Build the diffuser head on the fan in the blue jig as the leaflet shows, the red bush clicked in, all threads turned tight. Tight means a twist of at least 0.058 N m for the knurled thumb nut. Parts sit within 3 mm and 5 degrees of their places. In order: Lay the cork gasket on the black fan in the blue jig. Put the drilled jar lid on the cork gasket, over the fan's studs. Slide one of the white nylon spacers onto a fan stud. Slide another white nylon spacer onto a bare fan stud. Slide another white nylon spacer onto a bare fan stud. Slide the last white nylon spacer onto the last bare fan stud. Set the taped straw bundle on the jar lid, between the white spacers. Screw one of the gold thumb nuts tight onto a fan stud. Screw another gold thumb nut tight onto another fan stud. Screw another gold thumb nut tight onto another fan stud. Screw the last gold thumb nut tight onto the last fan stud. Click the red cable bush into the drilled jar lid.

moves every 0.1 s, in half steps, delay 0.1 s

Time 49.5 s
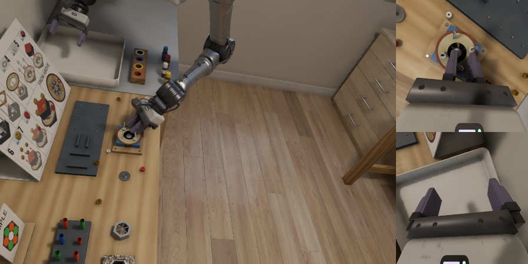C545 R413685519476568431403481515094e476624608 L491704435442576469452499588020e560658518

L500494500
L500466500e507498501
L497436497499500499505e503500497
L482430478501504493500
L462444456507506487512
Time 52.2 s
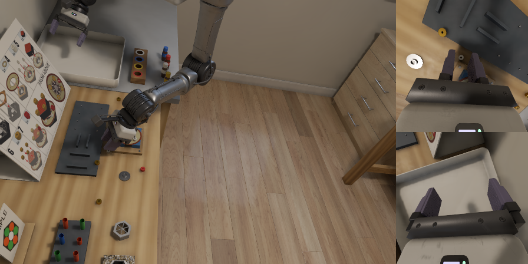C545 R413685519476568431403481515094e476624608 L474704414457588481460500591024e541667490

L500500500500500500497
hold
L499502499
L491520497
L484536496
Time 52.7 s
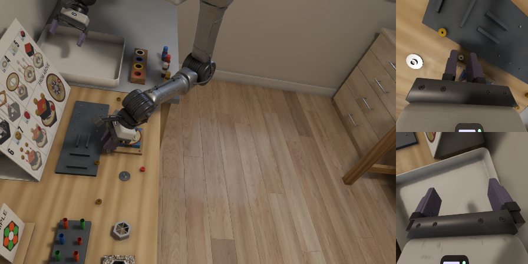C545 R413685519476568431403481515094e476624608 L474706414457588481460500591021e541667490

L486540498
L493532499
L499518501
hold
L500500500
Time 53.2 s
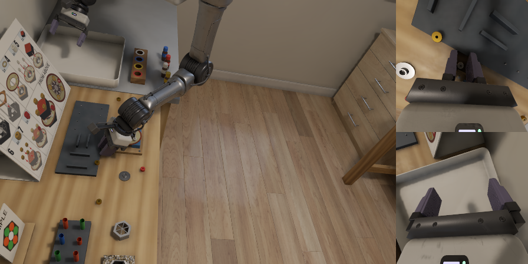C545 R413685519476568431403481515094e476624608 L472712414457588481460500591021e539668489

L501500499500500500496
hold
L500500500500500500496
hold
L500500500500500500496
L500500500500500500496
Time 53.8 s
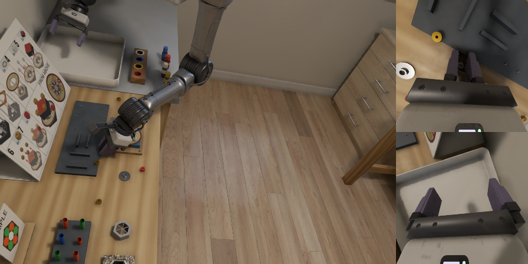C545 R413685519476568431403481515094e476624608 L472712414457588481460500591014e539668489

L500500500500500500496
L500500500500500500496
hold
hold
L500500500500500500497
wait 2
L503476508
L506452520500498500500e510498518
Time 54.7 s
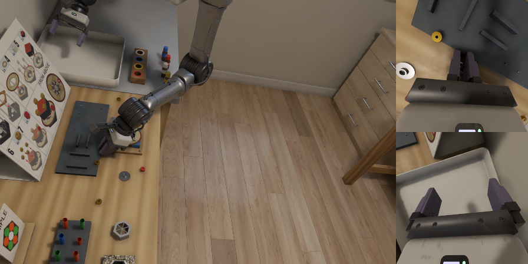C545 R413685519476568431403481515094e476624608 L472712414457588481460500591011e539667490

L512440539500494500500e514496538
L517440552500492500500e516494553
L516446556500492500500e502492565
L514452549500492500500e481490570
L511464538500494500500e478490559
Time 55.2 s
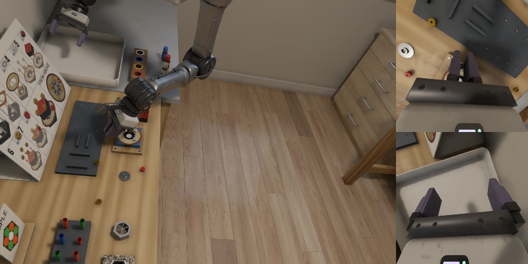C545 R413685519476568431403481515094e476624608 L475697425458588478455500589011e540666504

L508476527500496500500
L505488513
hold
hold
L500500500
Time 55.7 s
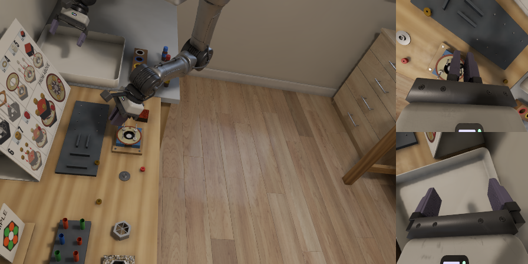C545 R413685519476568431403481515094e476624608 L477693430459588477453500588011e538665509

L503500497
L515500484501498499500
L525502471
L525506471
L516510480
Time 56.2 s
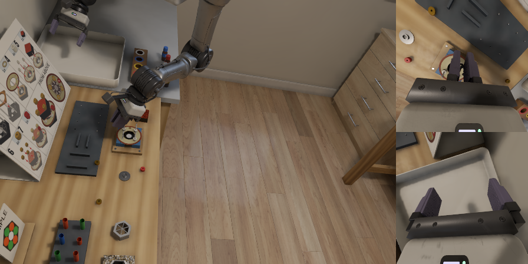C545 R413685519476568431403481515094e476624608 L480693426459589477452500588011e540665506

L508514491
L503516497
L500522500
L500530500
L500534500e508500500
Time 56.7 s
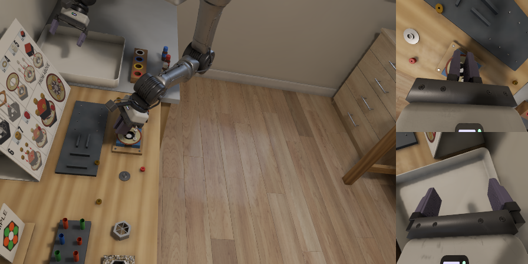C545 R413685519476568431403481515094e476624608 L481698424459589478452500588011e540665505

L500534500
L501526501
L500518500
L500510500
L500504500
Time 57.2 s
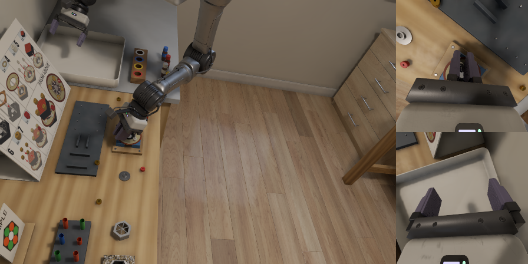C545 R413685519476568431403481515094e476624608 L481704424459589478452500588011e541665505

hold
hold
hold
L500500500500500500509
hold
hold
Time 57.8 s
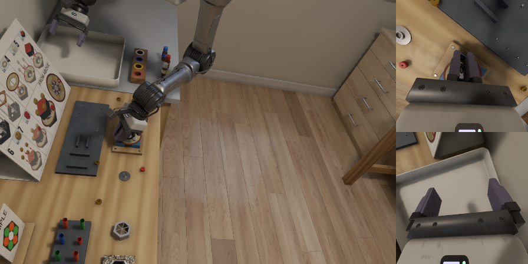C545 R413685519476568431403481515094e476624608 L481705424459589477452500588014e541665505

hold
L500494500
L500468500
L502440504500502503508
L508430521500510506500e523496508
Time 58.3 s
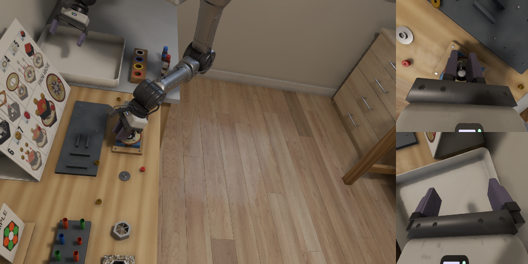C545 R413685519476568431403481515094e476624608 L481698424459588478452500588028e541665505

L520440546497518509514e549488521
L532466577496530513500e579476545
L539490598496538518519e602464558
L542504606496542518500e613452558
L544508605496542518514e613442549
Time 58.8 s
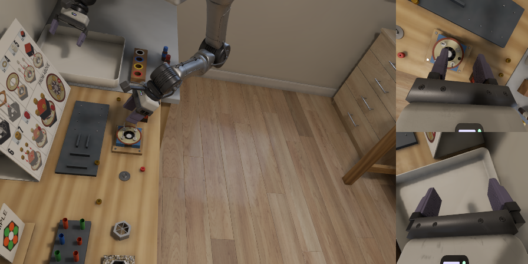C545 R413685519476568431403481515094e476624608 L489691444444582488477499597056e561658516

L539520595496536518500e600442540
L533532581498528514500e580450529
L523538555497518509500
L511536529
L503524511501502501500
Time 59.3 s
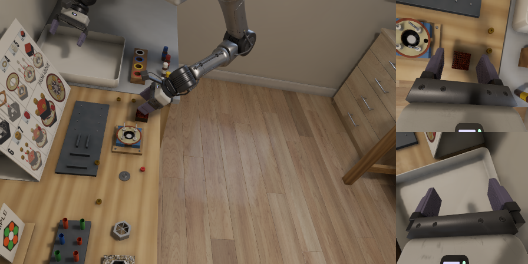C545 R413685519476568431403481515094e476624608 L496698461435576499498500600065e578648523

hold
hold
L501500499
L499504499500500500497
L493518499500500500496
L486532500
